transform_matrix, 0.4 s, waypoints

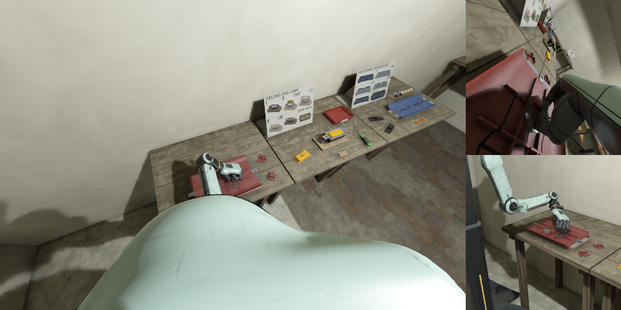R 467 -157 48, -34 -14 -93, 2 -99 14, 0, tips 22 46 128, 25 63 131, 8 54 76, -14 51 67. Camera 97 -21 929, 52 -16 -84, -30 -96 0
matrix: 0.941 0.017 -0.338 0.467 -0.031 -0.990 -0.138 -0.157 -0.337 0.141 -0.931 0.048; gripper: 0.000; thumb: 0.022 0.046 0.128; index: 0.025 0.063 0.131; middle: 0.008 0.054 0.076; ring: -0.014 0.051 0.067

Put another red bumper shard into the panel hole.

matrix: 0.940 0.010 -0.340 0.465 -0.038 -0.990 -0.136 -0.157 -0.338 0.141 -0.930 0.043; thumb: 0.023 0.055 0.124; index: 0.027 0.054 0.125; ring: -0.014 0.051 0.068
